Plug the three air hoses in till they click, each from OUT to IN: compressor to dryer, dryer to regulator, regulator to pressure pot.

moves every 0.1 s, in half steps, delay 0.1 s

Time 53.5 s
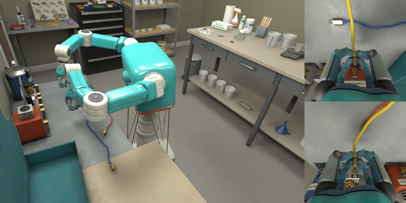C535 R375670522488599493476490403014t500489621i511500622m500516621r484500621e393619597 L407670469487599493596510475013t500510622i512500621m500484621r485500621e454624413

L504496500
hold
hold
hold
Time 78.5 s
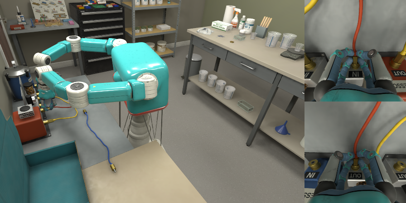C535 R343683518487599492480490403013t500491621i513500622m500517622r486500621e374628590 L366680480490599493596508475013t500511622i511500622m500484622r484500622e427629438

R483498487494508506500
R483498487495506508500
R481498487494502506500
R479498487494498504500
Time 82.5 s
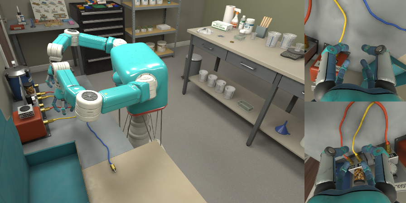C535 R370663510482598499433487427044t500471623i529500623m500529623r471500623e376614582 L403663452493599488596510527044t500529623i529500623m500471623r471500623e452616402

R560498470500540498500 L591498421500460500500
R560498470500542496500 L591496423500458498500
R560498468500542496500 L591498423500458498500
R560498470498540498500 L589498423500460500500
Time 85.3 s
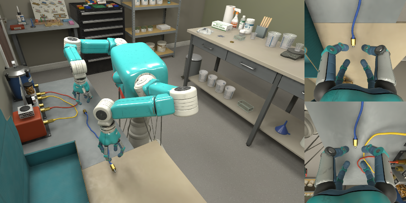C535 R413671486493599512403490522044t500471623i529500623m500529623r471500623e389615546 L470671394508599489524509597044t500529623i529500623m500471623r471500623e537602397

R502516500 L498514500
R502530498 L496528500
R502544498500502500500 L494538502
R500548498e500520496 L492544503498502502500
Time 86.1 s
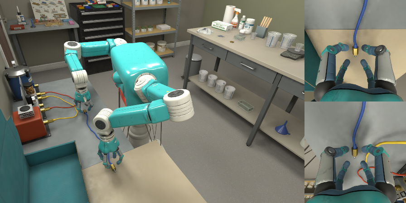C535 R413685485493599512403490523044t500471623i529500623m500529623r471500623e388622545 L468683394507599488525510596044t500529623i529500623m500471623r471500623e532605394

hold
hold
R500498500
L502498500
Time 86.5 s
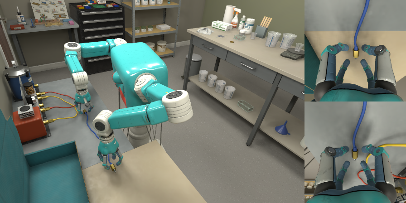C535 R414686485493599512403490523044t500471623i529500623m500529623r471500623e388623545 L467685394507599488525510596044t500529623i529500623m500471623r471500623e531605393

R500502502 L502500500
R502506502 L502506500
R502512500 L502512502
R502516500 L502516502
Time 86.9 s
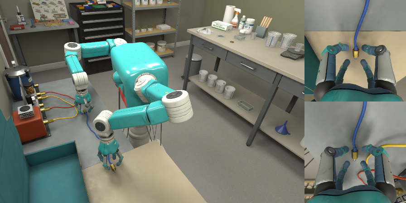C535 R414687485493599512403490523044t500471623i529500623m500529623r471500623e388624545 L467685394507599488525510596044t500529623i529500623m500471623r471500623e531605393

R500516502 L502516500
R500514502t500505500i496500500m500495500r504500500 L502514500t500496500i496500500m500504500r504500500
R502510500t500506500i495500500m500494500r505500500 L500510500t500495500i495500500m500505500r505500500
R500508500i495500500r505500500 L500506502t500495500m500505500
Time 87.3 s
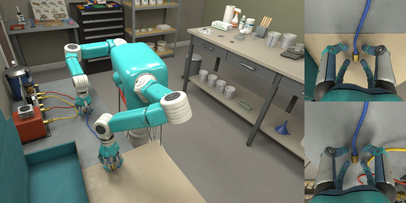C535 R414691485493599512403490523043t500472623i529500623m500528623r471500623e388626544 L468689394507599488525510596044t500528623i529500623m500472623r472500623e530606392

Rt500505500i495500500m500494500r505500500 Lt500495500i495500500m500505500r505500500
R498506500500500500500t500505500i495500500m500494500r505500500 Lt500495500i496500500m500505500r505500500
Ri495500500m500494500r505500500 Li496500500m500505500r505500500
R498506502t500504500i495500500m500494499r505500500 L502502498t500496500i496500500m500505500r505500500
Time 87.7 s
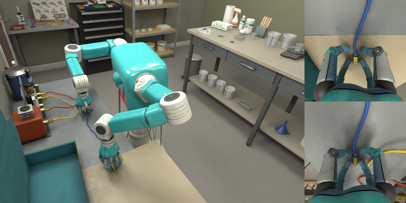C535 R414691485494599511403491523029t500479623i523500623m500521624r477500623e388626544 L467690394506599489525509596031t500522623i523500623m500477623r477500623e530606392

Rt500504500i496500500m500499499r501500499 Lt500496501i496500501m500506500r505500500
R498504502t500504500i496500500r500500499 Lt500496501i496500501m500501500r501500500
R498502502t500504501i496500501 Lt500496500i496500500
R498500502t500499501i496500501 Lt500495500i495500500
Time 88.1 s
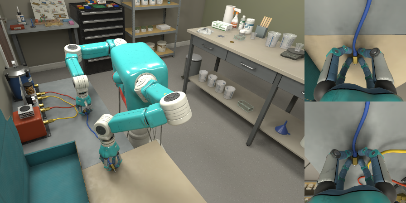C535 R414691485494599511403491523022t500484623i517500623m500520623r479500623e388627545 L467690394506599489525510596022t500517623i519500623m500481624r480500624e530606392

Ri496500500 Lt500495500i495500500
Ri495500500r499500500 Lt500499500i495500500
Rt500512494i484500491m500483492r516500493 Lt500495498i493500497m500509497r508500497
Rt500525484i469500476m500467477r533500478 Lt500482488i474500483m500528483r528500484
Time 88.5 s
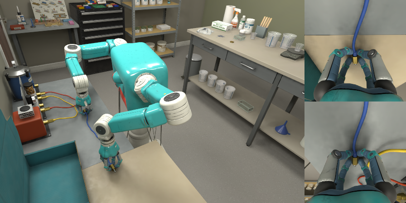C535 R414691485494599511403491523022t500484623i514500623m500520623r478500623e388626545 L467690394506599489525510596020t500513624i515500624m500480624r480500624e530606392

Rt500533474i460500458m500459462r543500463 Lt500471478i462500466m500541467r540500468
Rm500462464r540500465 Lt500468473i459500458m500543459r542500460
Rt500530475i462500460m500462465 Li460500459m500541461r541500462
R502496500i462500461 L502496500t500470474i461500460
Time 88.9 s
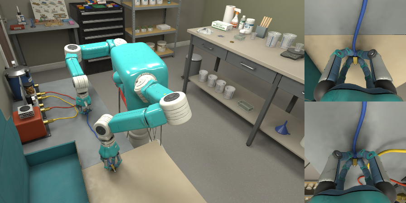C535 R414692485493599512403491523013t500488622i511500622m500515621r483500621e388626545 L467690394507599488525510596013t500511622i512500622m500484622r484500622e530607392

R502490500 L502490500
R500480500 L500478500500502500500t500471476i462500463m500540464r539500464
R500466502 L500466502t500476482i467500472m500535473r534500473
R500452504 L498454504t500478484i469500475m500532476r532500476
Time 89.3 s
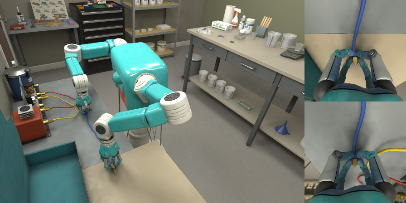C535 R414690485493599512403491523013t500488621i511500621m500515621r483500621e388625545 L468688394507599488525510596013t500510622i512500622m500484622r484500622e530606392

R496440506500496500500 L495442508500504500500
R493428511500492500500 L489430517500506500500
R489416517500490500500 L482418525500510500500
R484410523500486502500 L475414536500514500500
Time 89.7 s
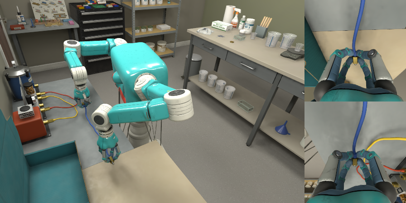C535 R412678487493599511402491520013t500488621i511500621m500515621r483500621e387619547 L466676396506599488528510595013t500511622i512500622m500484622r484500622e532604394

R476412532500482502500 L465418547500518500500
R469420540500476500500e486454549 L456424559500522500500
R463430547500472500500 L449434570500528500500t500476483i468500473m500534474r534500474
R460442551502470502500e486456561 L443446576500532498500t500475481i466500470m500536471r535500472e400512471
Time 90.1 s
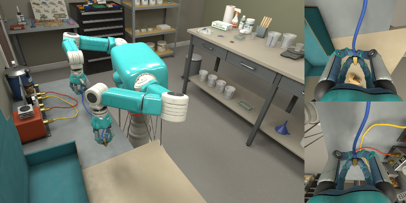C535 R407659493491599510401491506013t500488621i511500621m500515621r483500621e385609555 L459659406504599487541510591013t500511622i512500622m500484622r484500622e526605391

R456456553502466502500e487462567 L438458583500534498500
R452470558500464500500e481484574 L434470589500534500500
R450480562500462500500 L433480593502536500500
R450486562502462502500 L431486595502538500500
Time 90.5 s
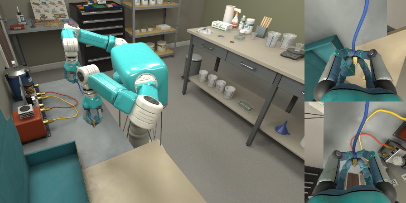C535 R397650505489599507402490481013t500488621i511500621m500515621r483500621e381602570 L445650424502599486562510578013t500511622i512500622m500484622r484500622e500607386

R450490562502462502500 L431492595500538502500e370494533
R448494562500462502500 L431496595500538502500t500476483i468500473m500534474r534500474e383482547
R448496564500462500500 L431498597500538500500t500477484i469500475m500533476r532500476e390484554
R450498564502462500500 L431498597500538500500e398482563
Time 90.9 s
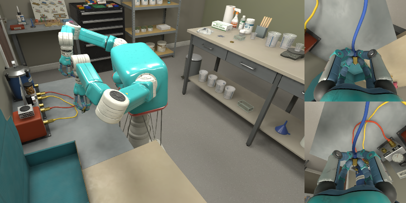C535 R384648520487599504413490451013t500488621i511500621m500515621r483500621e378605591 L428648447497599486584510554013t500511622i512500622m500484622r484500622e466605396

R450498562502460502500 L431498595502538502500e411482569
R450500562500460502500 L431500593502538502500e417488574
R450502562500462502500 L433504593500538500500t500476482i468500473m500534474r534500474
R450508562500462502500 L433510593500538502500t500473479i465500468m500537469r537500469
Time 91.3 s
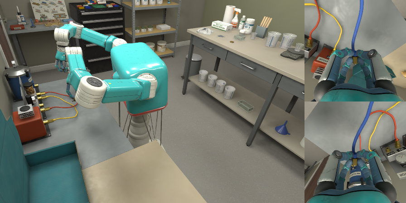C535 R374648532486599500429490430013t500488621i511500621m500515621r483500621e378608603 L414648466494599488595510531013t500511622i512500622m500484622r484500622e451603408

R450514560500462502500 L432516591500536502500t500471476i462500463m500540464r539500464
R452524558502464502500 L436524589500536502500t500470474i461500460m500541461r541500461
R454536555502466502500 L440534585500534500500
R460544551500468502500 L445544576502530500500
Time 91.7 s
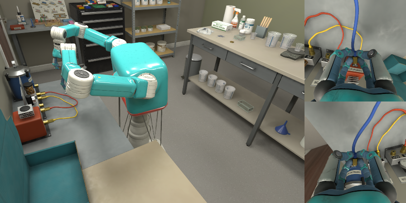C535 R363652545486599497451490413013t500488621i511500621m500515621r483500621e381613617 L399652486491599489599510503013t500510622i512500622m500484622r484500622e436606426

R465546545500472500500 L453548566502526502500
R472546534500478500500 L462548555500522502500
R478542526500482502500 L471544542500516502500
R483536521500488502500 L480536530500512502500t500474480i465500468m500537469r537500469
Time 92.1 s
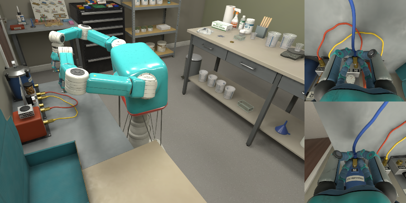C535 R355663555488599493470490405013t500488621i511500621m500515621r483500621e384619627 L388663501489599492598510483013t500510622i511500622m500484622r484500622e428613441

R491526513500492500500 L487526519500508502500t500478484i470500475m500532476r532500476
R496514506 L495516510500504500500
R500504504500498500500
hold
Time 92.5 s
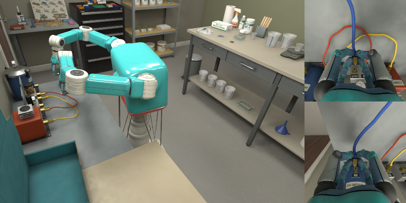C535 R352670558488599492477490403013t500488621i511500621m500515621r483500621e385622630 L385670506488599492597510476013t500511622i512500622m500484622r484500622e426617446

L502496500
hold
hold
R496500496 L496500496
R489506493 L489504493
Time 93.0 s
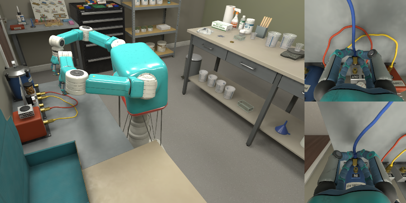C535 R352670558488599492477490403013t500488621i511500621m500515621r483500621e385622629 L385670506488599492597510477013t500511622i512500622m500484622r484500622e426617446

R481516485 L479510485
R472522480 L469516482
R462528475 L460522477500502502500
R458532473 L456524473
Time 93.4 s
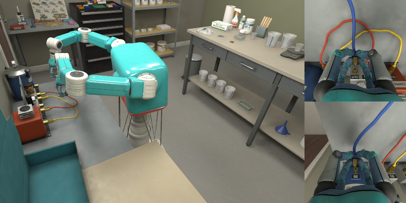C535 R348673555488599493477490403013t500488621i511500621m500515621r483500621e383624626 L380673503488599492597510477013t500511622i512500622m500484622r484500622e426619446

R458530473 L458524471
R460526475 L460520475
R468518478 L466514480
R475512482 L473508484
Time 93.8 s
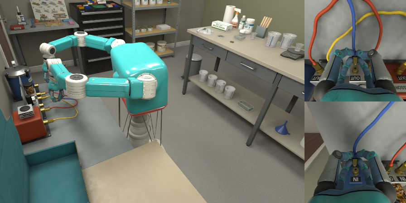C535 R339681549488599493477490403013t500488621i511500621m500515621r483500621e379629617 L370678497487599493596511476013t500511622i512500622m500484622r484500622e426623447

R483504487500498502500 L483504487
R491500493 L491500493
L498498498
R500496500
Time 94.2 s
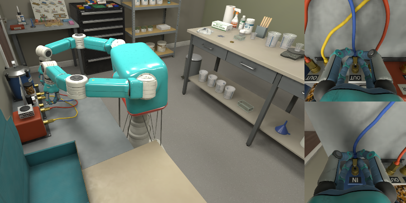C535 R335683546488599493478490403013t500488621i511500621m500515621r483500621e377631613 L366680494487599493596511476013t500511622i512500622m500484622r484500622e425624448

hold
hold
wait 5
R500498500 L500496498
R496498498 L498496496
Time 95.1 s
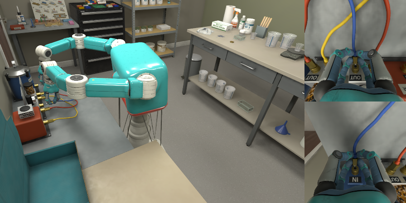C535 R334683546488599493478490403013t500488621i511500621m500515621r483500621e377631613 L365680494487599493596511476013t500511622i512500622m500484622r484500622e425624448

R492498495 L494498494
R489498493 L492498495498502500500
R491498493 L490498495
R489496493 L489496493
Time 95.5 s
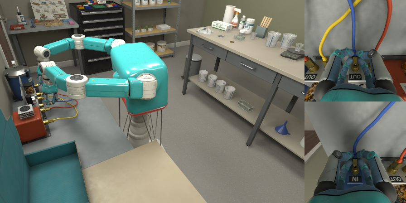C535 R332684545488599493478490403013t500488621i511500621m500515621r483500621e376631611 L364680493487599492596511475013t500511622i512500622m500484622r484500622e425625449

R489496493 L491496493
R491496493 L492498495
R490498495500502500500 L489498493t500475481i466500470m500536471r535500471
R490498495 L489496493t500472478i463500466m500539467r538500467
